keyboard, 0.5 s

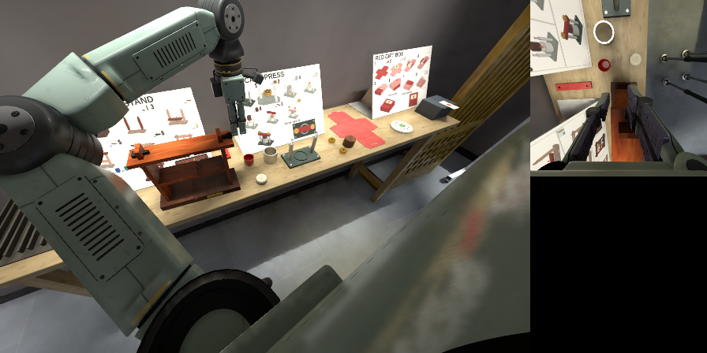R -86 304 464, 0 100 0, 33 0 -94, 28. Base. Camera 1328, 0 76 65, 100 0 0

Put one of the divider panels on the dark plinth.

> a13 s5
